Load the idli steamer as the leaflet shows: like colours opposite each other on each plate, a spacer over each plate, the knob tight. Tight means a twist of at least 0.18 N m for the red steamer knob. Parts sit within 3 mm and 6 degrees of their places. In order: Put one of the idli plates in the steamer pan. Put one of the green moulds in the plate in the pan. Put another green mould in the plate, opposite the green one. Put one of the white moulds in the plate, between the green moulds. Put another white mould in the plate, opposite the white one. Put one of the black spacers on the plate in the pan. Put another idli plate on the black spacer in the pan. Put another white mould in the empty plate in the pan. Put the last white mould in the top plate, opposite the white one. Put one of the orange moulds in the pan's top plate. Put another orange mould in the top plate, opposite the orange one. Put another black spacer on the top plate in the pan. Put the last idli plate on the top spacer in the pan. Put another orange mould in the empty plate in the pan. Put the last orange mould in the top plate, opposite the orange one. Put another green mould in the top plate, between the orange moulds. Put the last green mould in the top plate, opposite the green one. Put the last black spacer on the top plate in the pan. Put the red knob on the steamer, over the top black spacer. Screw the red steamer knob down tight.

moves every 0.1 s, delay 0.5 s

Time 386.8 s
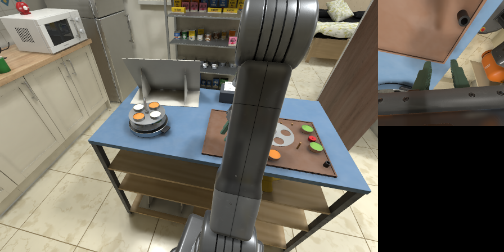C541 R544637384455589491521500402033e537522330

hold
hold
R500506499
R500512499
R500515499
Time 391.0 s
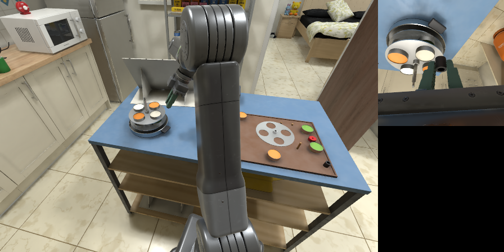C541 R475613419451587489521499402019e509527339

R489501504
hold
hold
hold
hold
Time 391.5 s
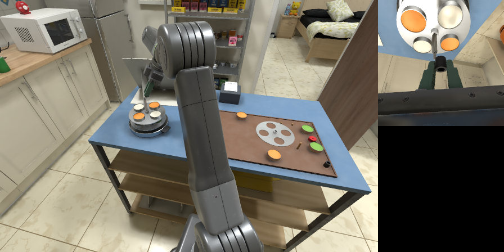C541 R452608430451587489521499402019e500535348

R501499499
hold
R502499499
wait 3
R500504498
R500509498
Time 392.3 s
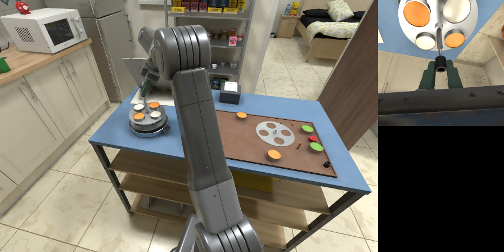C541 R450609431451586489521500402019e499535348

R500512498
R501513499
R501516499
R500520499
R500527499
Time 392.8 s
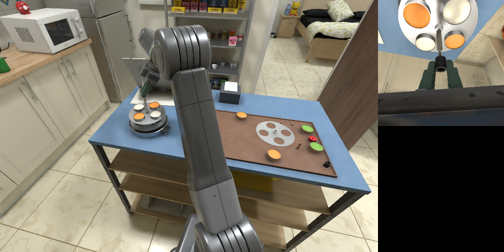C541 R450610431451586489521500402019e499535348

R501531498
R501524498
R501514499501500500512
R500506499
hold
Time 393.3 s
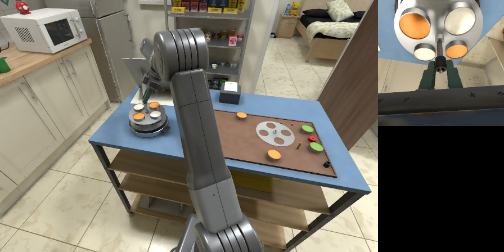C541 R450622431451586489521500402019e498538351

hold
hold
hold
R505489501
R512480502500501500500
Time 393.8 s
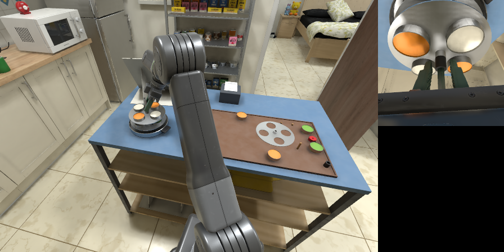C541 R450630431451587490521500402031e497539353

R529480503
R544485502500501500500
R554491501
R556495498500501500500
R555498496
R555499494500501500500
R555500494500502500500
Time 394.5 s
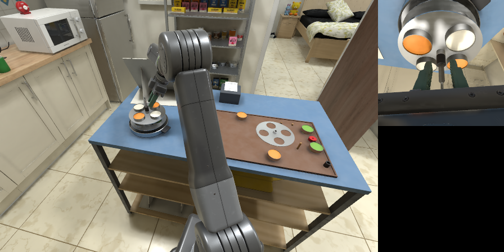C541 R459623432451587490520500402031e501537352

R556502494
R555502493500501499500
R555503493500501499505
R555503492
R555504492500501500500
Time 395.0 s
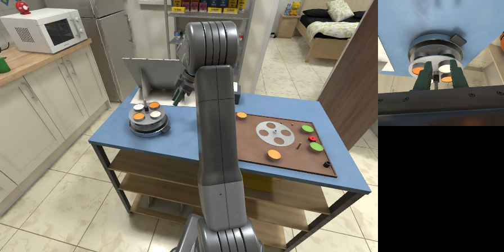C541 R489621431450586491518500402031e514533350

R555504492
R555504492500501499500
R555504491499502499500
R554505491
R554506491500501500500
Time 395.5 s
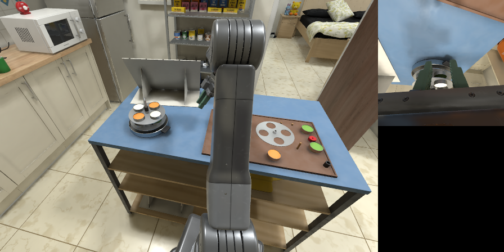C541 R518623428450586493515501401031e526532349

R554506491
R554506490500501500500
R554507491
R554507491500501499500
R553507490500502499500
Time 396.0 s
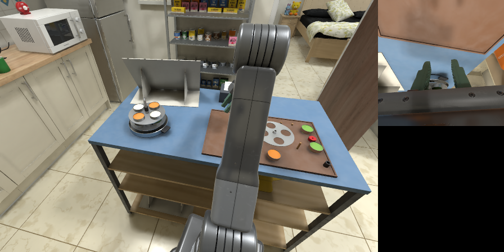C541 R548626424450586493513500401036e540534350

R553508490
R553509490500501500500
R552511491500501500500
R549512491
R537512492500501499500
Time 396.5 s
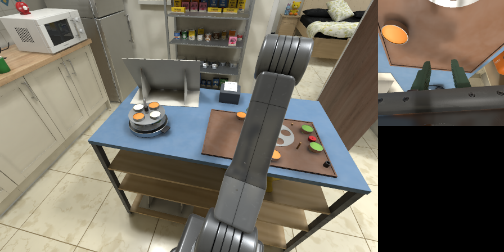C541 R580630418450587495510500401036e557542353

R523511495
R510506497
R503502498500500500500
hold
R498499500
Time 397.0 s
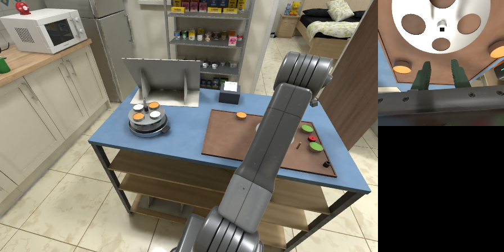C541 R605636414450586496509500400036e570551354

hold
hold
R498499500
R497499500
hold
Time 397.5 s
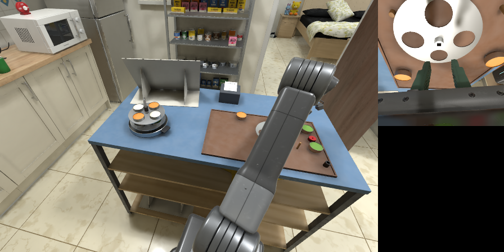C541 R609638413450586496508500400036e575554355

hold
hold
R499508500
R499518500
R499525499
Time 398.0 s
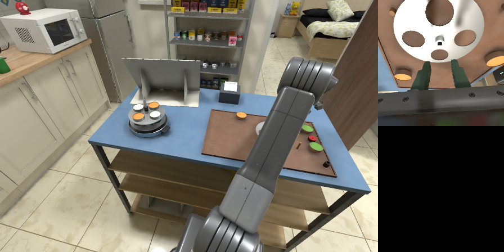C541 R608638413450587496508500400036e574554355

R500527499
R500522499
R499515499
R499507499
R499502500
hold
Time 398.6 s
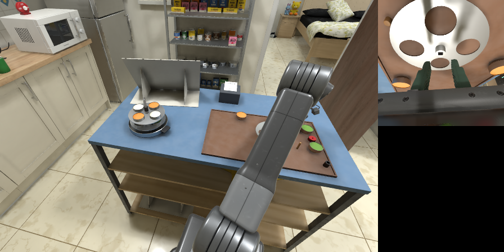C541 R608648413450586496508500400036e576558357

R499499499500500500464
R499499499
hold
hold
hold
hold
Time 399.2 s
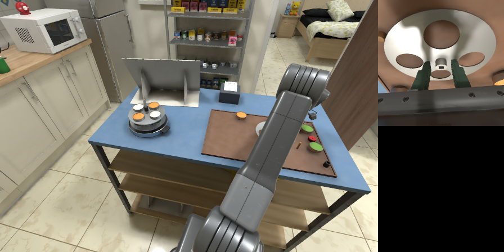C541 R608653413450586496508500400036e577560358

R499495500
R499487500
R499479499
R499476499
R496476499500501500500
R492474501500502500500
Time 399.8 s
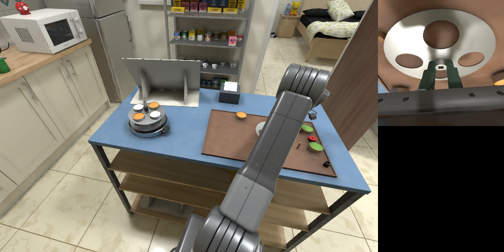C541 R608652413450586496508500400019e576560358

R480473502500503500500
R464473503500504500500
R452474504500504500500
R447477505500505500500
R446480505500505500500
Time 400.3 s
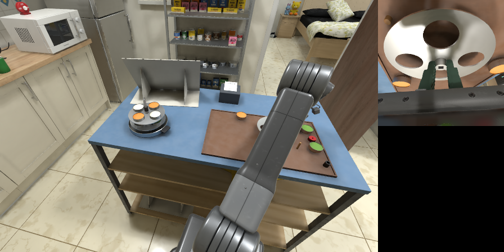C541 R608643413450587496508500400019e574555356

R446481505500505500500
R446482505500505500500
R446483505500506501500
R446484505500506501500
R446485505501505500500
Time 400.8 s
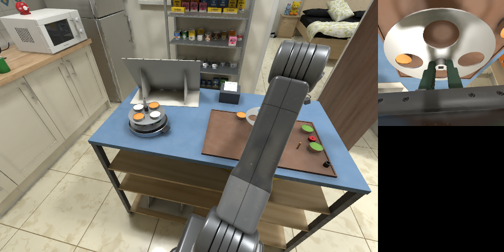C541 R589630415450587500500500400019e562542350

R446486506501505500500
R446486505500505500500
R446487505500505500500
R445487505500505501500
R445487505500506501500
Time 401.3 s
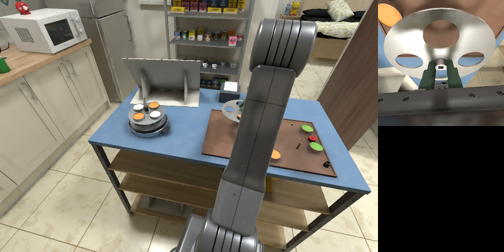C541 R560621419450587505490500401019e545530343

R446488505500506500500
R446488505501505500500
R445490505501505501500
R445490505500505501500
R446490505500505500500
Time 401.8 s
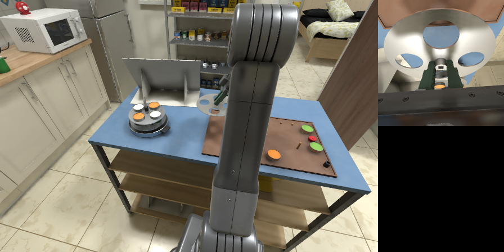C541 R530614423451587510480500402019e532524336

R446491505501505500500
R445492504501505501500
R445493504500506501500
R445494505500506500500
R446497505500505500500
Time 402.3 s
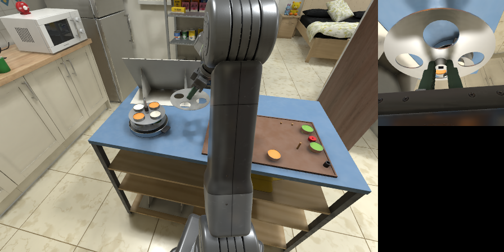C541 R501609426452587515470500405019e520522331

R446499505501505501500
R455504504501504501500
R470508502501503500500
R485509500500502500500
R495504499
